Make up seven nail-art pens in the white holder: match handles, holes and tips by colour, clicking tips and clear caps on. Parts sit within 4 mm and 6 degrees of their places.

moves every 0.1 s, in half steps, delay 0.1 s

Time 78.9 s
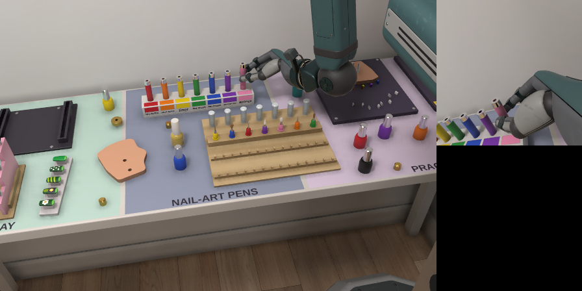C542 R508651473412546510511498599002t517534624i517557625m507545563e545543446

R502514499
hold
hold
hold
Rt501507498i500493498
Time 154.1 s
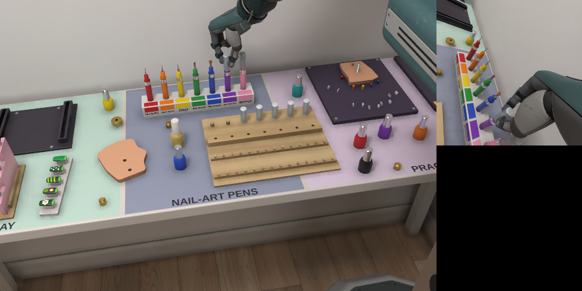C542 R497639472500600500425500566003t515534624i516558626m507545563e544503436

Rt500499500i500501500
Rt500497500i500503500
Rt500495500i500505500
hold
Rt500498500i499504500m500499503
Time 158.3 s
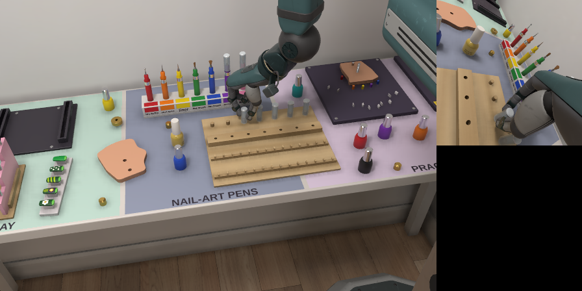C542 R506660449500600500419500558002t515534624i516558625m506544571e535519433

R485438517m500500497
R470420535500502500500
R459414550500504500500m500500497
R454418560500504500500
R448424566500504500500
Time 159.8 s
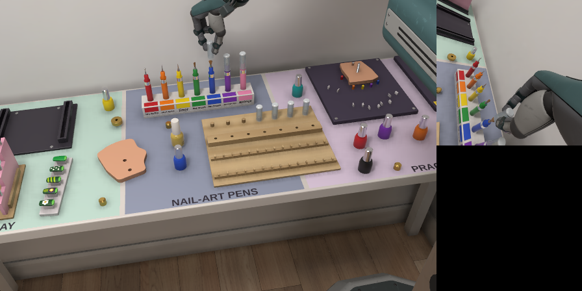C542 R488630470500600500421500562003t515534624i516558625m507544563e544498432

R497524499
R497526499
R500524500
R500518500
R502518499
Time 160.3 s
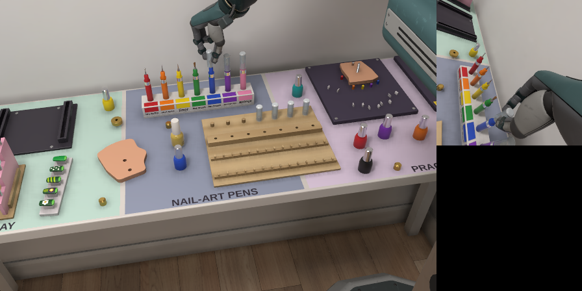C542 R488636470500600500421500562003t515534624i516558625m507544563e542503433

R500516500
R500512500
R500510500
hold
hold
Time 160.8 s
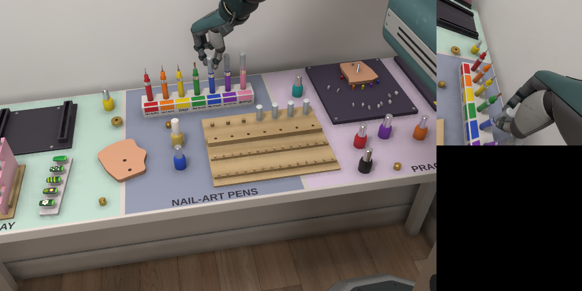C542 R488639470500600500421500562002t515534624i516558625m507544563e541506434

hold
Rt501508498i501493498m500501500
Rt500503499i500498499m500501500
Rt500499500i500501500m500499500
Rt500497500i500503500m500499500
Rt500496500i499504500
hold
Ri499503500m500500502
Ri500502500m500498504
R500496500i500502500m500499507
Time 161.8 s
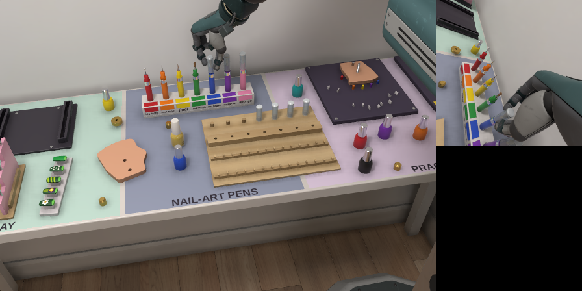C542 R488639470500600500421500562009t515529624i515563625m507544564e541506434

R500476500m500500505
R505456497m500500503
R531456479m500500502
R560474457m500500502
R578512445m500500502
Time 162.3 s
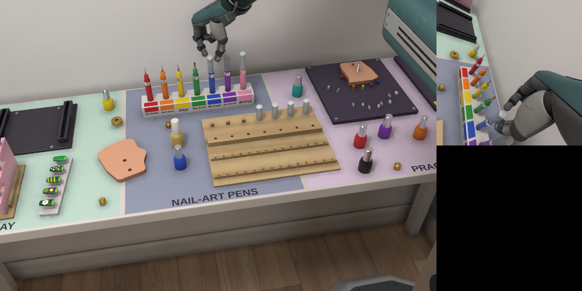C542 R490633468500600500421500562010t515529624i515565625m507542570e543499432

R583550441m499500502
R578572445499502498500m499500502
R570576450
R554568461m500501501
R532552476m500501501
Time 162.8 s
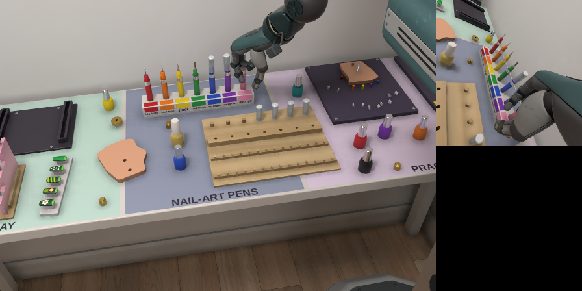C542 R511644454500600500422500563010t515529624i515565625m506542573e542504434

R514530488
hold
hold
hold
hold
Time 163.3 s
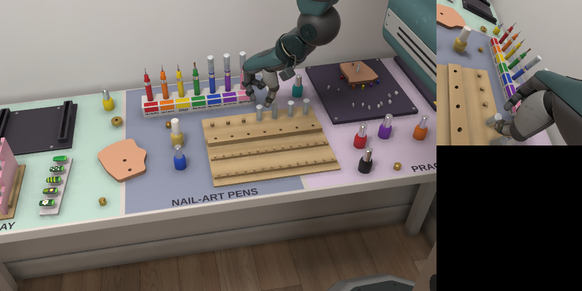C542 R515652451500600500422500563010t515529624i515565625m506543574e540511435

R500508500
R502518499
R501528497
R499532498
R499528498
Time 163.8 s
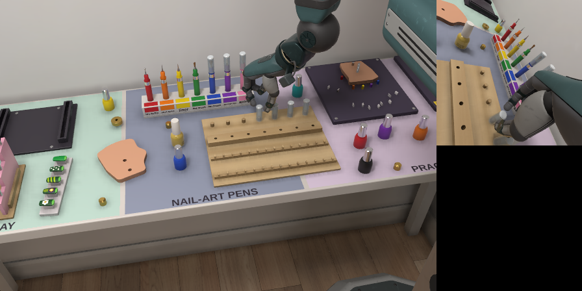C542 R515656451500600500422500562010t515529624i515565625m506543574e539514436

R500522500
hold
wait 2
R500500500
Rt500504500i500495500
hold
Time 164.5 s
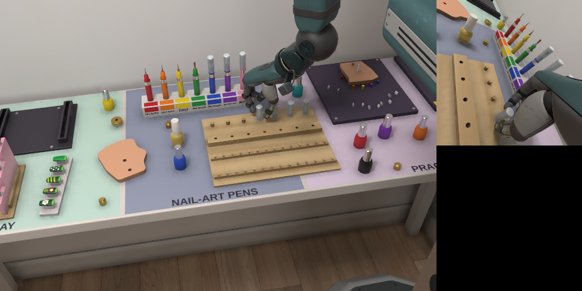C542 R515660451500600500422500562010t515529624i515565625m506543574e538519437

Ri500495500
Rt500503500i501494500
Rt500503500i501494500
Rt500501500i500498499
Rt501504499i501495498m500500499
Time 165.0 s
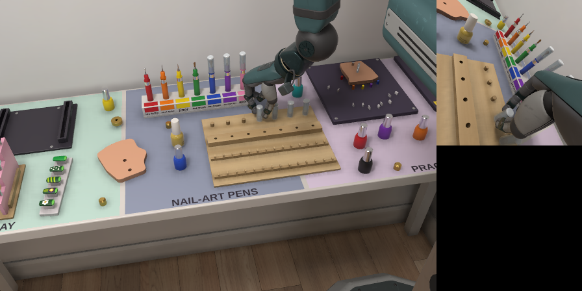C542 R515660451500600500422500562004t515533624i516559626m506543574e538519437

Rt501509497i501492496m500500497
R500498500t501510497i502491497
R498482501t501511497i502490497m500500497
R493464504m500500497
R473446513500498500500t501510497i501490497m500500497
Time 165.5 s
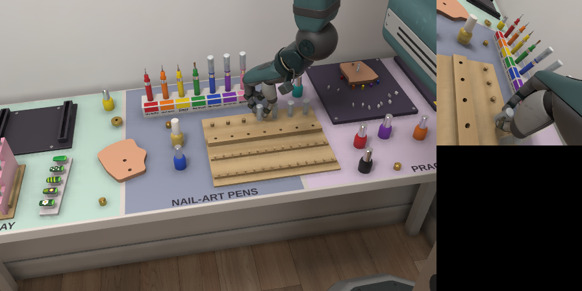C542 R515658451500600500422500562002t515534624i517558625m506544571e539517436

R449432525m500500497
R434428535500496500500
R426428540m500500497
R421430541500496500500
R420434542m500500497
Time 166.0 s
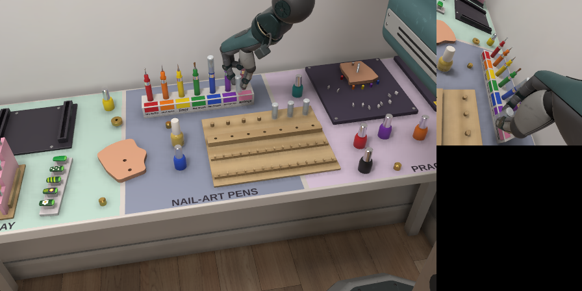C542 R501641458500600500420500561002t516534624i516558626m506544567e541503432

R418440543500496500500
R421450541
R441478530m500501498
R463506517
R484512508
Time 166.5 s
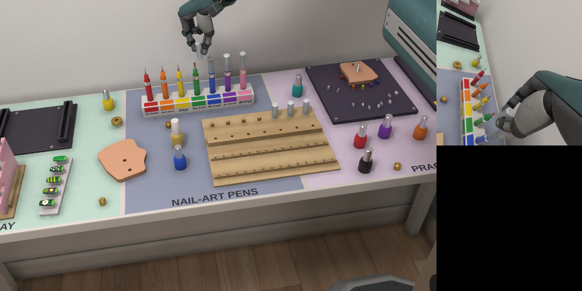C542 R482628468501600500419501559002t516534624i516558626m506544564e542498429

R495504503501500502500
R500500500
hold
hold
R500508500
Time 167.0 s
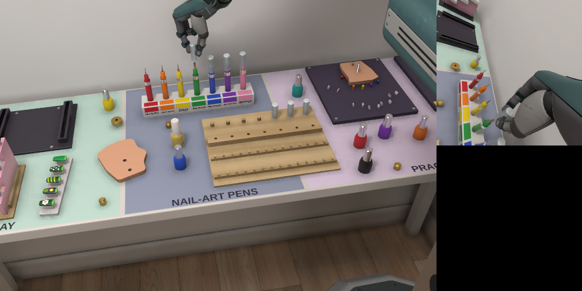C542 R479630469500600500419500559003t516534624i516558626m506545563e541501430

R499514498
R499522498
R499526498
R500524500
R502518499
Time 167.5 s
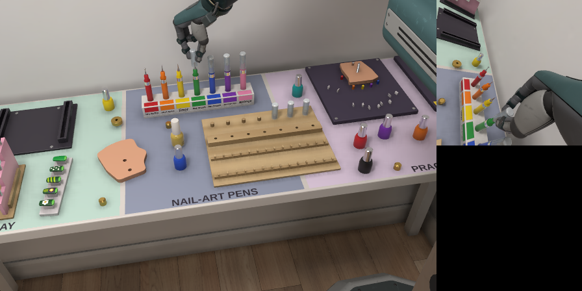C542 R479634469500600500419500558003t516534624i516558626m506545563e539504430

R502516499
R500514500
R500512500
R500510500
R500506500
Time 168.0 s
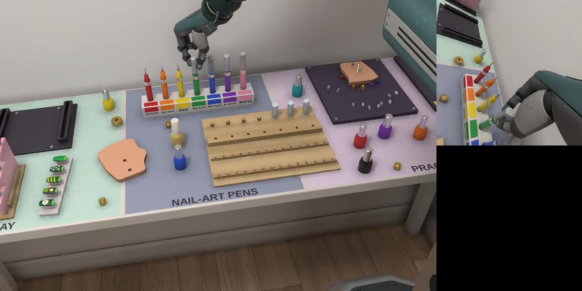C542 R479638469500600500419500558003t516534624i516558626m506545563e538508431

hold
hold
Rt501505499i501495499
Rt500500501i500499500
Rt500498500i500502500
Rt500496500i499504500
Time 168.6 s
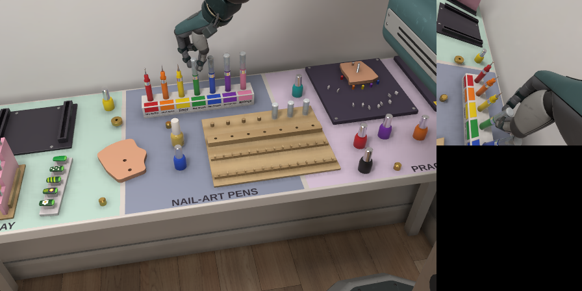C542 R479639469500600500419500558004t515533625i516559626m506545563e538508431

Rt500496499i499505499
hold
Rt500499500i500503500m500499505
Rm500499504
R500486500m500499508
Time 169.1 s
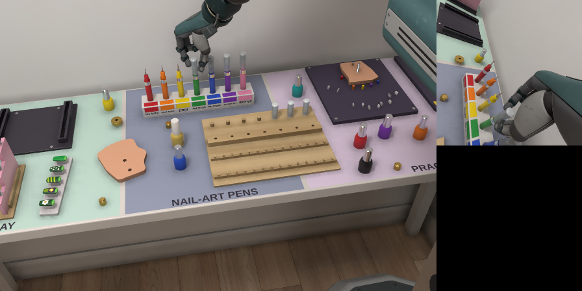C542 R479639469500600500419500558011t515529624i515564625m506544565e538508431

R500466500
R522454493
R556456479500502500500m500500502
R585478469500504500500m500500502
R601512463499506498500m500500502
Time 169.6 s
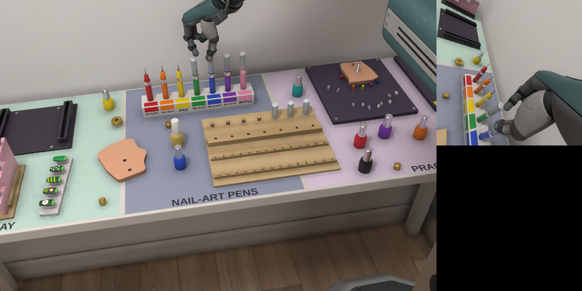C542 R486630466499600500420499559010t515529624i516565626m506543572e541500430

R605540463499508498500m500500502
R602552462500508500500
R601558463500508500500
R597562466499508498500
R580560472499508498500
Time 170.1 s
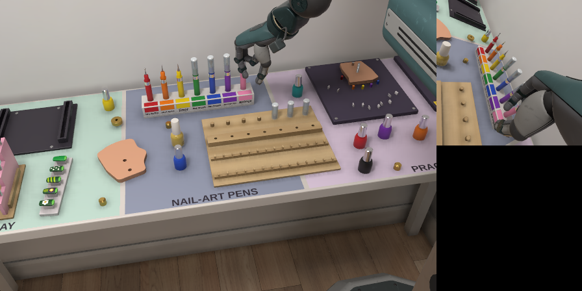C542 R514642456500600500424499565010t515529624i516565626m506543574e544500434

R554552480
R531536489500504500500
R514518495500502500500
hold
hold
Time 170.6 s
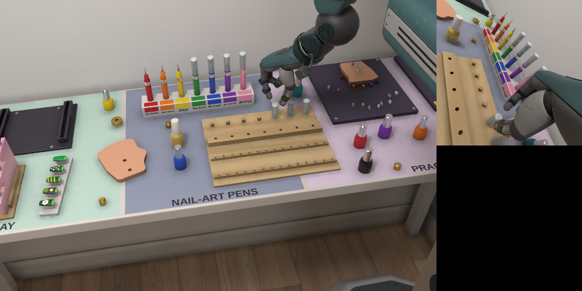C542 R524652452500600500426500568010t515529624i516565626m506543574e543511439

hold
R500506500
R500516500
R500528500
R500534500
R500528500
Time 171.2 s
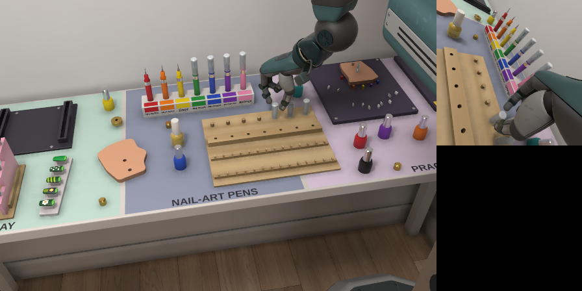C542 R524656452500600500426500568010t515529624i516565626m506543574e543514440

R500520500
R500510500
hold
R500500500
hold
Rt500505500i500494500
hold
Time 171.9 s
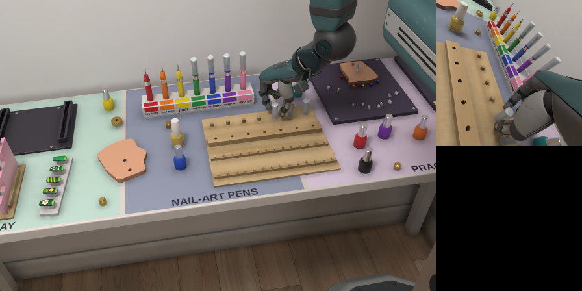C542 R524660452500600500426500568010t515529624i516565626m506543574e542519441

Ri501494500
Rt500504500i501493500
Rt500502500i500496499
Rt500506498i500493497m500500499
Rt501510497i502490496m500500497
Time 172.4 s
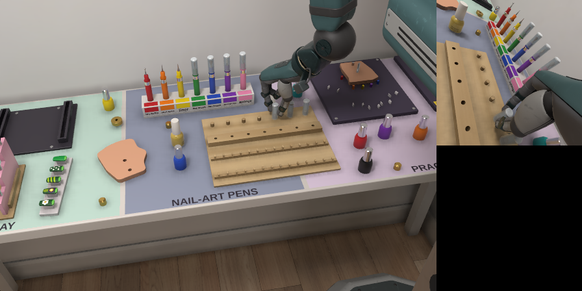C542 R524659452500600500426500568003t515533625i516558626m506543574e542519441

Rt501511496
R500496500t501512497i502490497m500500497
R497482499t501511497m500500497
R489464502500498500500i501489496m500500497
R463446510500494500500m500500497
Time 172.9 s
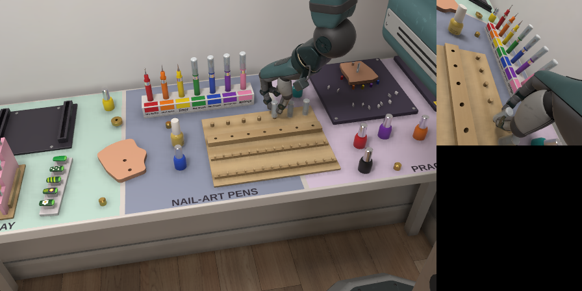C542 R523657452500600500426500567002t516534624i516558626m506543569e542517440

R434434520500492500500
R417430524500492500500m500500497
R410432527500492500500
R407434527500492500500
R403438527500492500500m500501498
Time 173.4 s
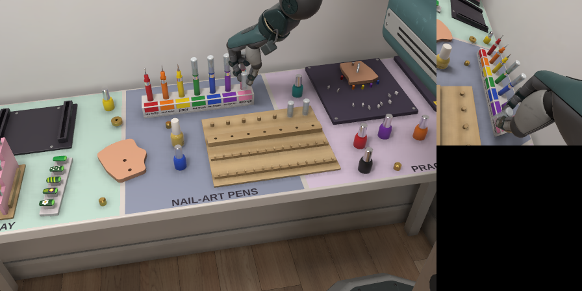C542 R504640458500600500422500562002t516534624i516558626m507543566e543502433

R401442528500492500500
R398446528500492500500
R399458529500492500500m500501498
R403474527500494500500
R429502519
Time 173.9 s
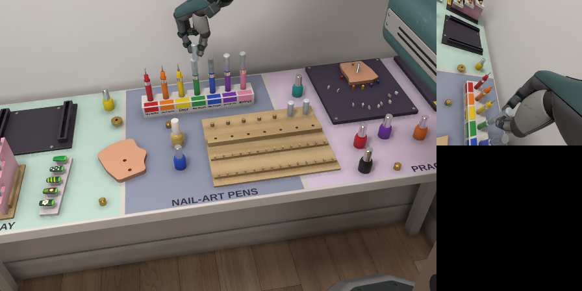C542 R478626466501600500417501556003t516534624i516558626m507545563e541497428

R461524510501498502500
R485524503
hold
hold
hold
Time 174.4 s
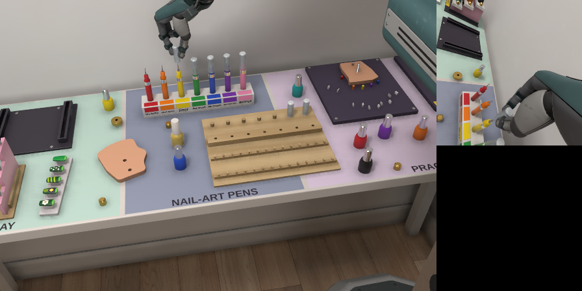C542 R470630468500600500416500555003t516534624i516558626m507545562e537504428

hold
R500506500
R500514500
R500522500
R500526500
R498522501
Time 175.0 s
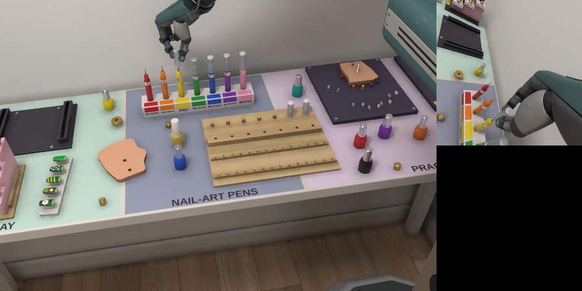C542 R470632468500600500416500555003t516534624i516558626m507545562e537506428

R500518500
R500514500
R500514500
R500514500
R500510500
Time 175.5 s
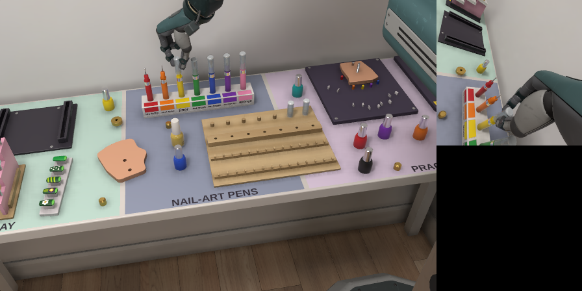C542 R470637468500600500416500555003t516534624i516558626m507545562e536510429

R500504500
hold
hold
Rt501505498i501495498
Rt500501500i500499500
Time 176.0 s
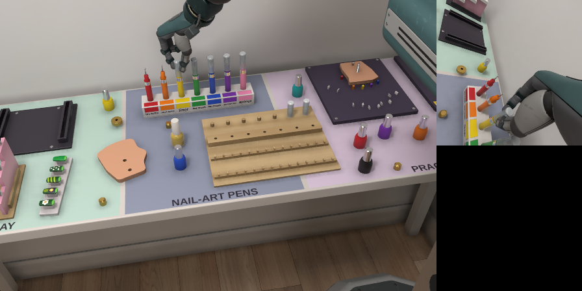C542 R470639468500600500416500555003t516534624i516558626m507545562e535512429

Rt500498500i500502500
Rt500496500i500504500
Rt500495500i499506500m500500502
Ri499505500m500497504
Rt500498500m500499505
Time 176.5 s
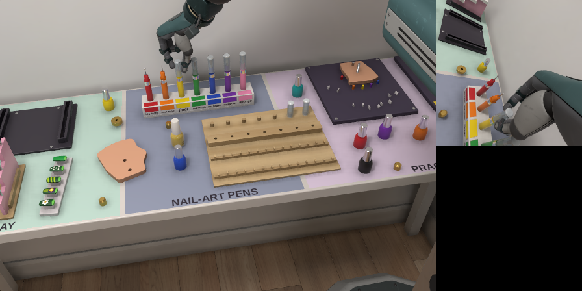C542 R470639468500600500416500555010t515529624i515563626m507545563e535512429

Rm500499508
R502488499
R502464499
R523450494500502500500m499500502
R563454486500504500500m499500502
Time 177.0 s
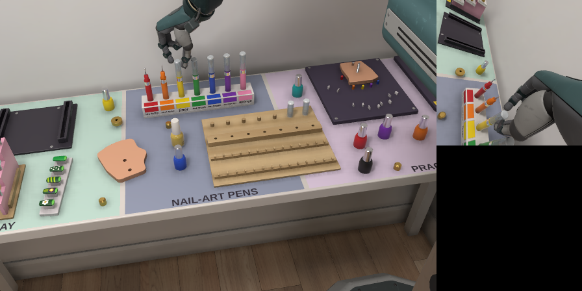C542 R470634467500600500416500555011t515528624i515565626m507543572e536509429

R595476479500506500500i500499500
R611502476500508500500
R617526474499510498500
R617538474499512498500
R617542477499512498500t500501500
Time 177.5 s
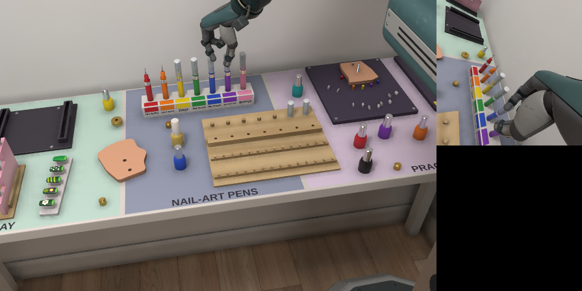C542 R497633461500600500421500561011t515528624i515565626m506543574e543497430

R617546477499512498500
R612550477500514500500
R608554478500514500500
R593552481499512498500
R566546487499510498500
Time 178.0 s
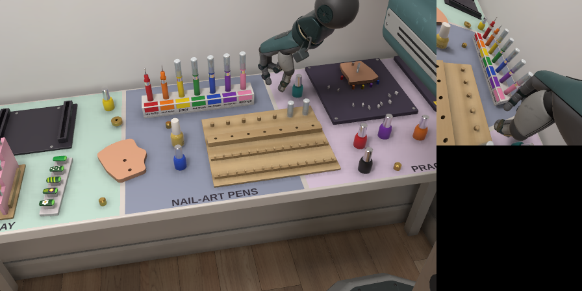C542 R526646455500600500429500570010t515529624i515565626m506543574e546504439

R537532494
R516516499
hold
hold
hold
hold
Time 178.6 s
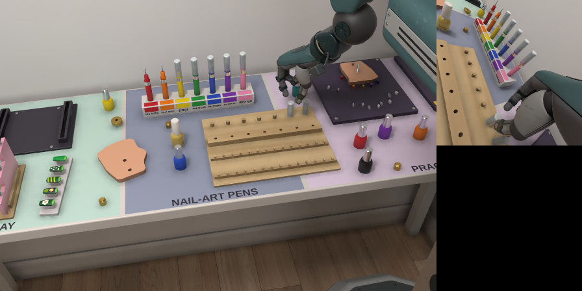C542 R533652453500600500431500573010t515529624i515565626m506543574e547511444

R500508500
R499516498
R499526498
R499532498
R500530500
R500522500
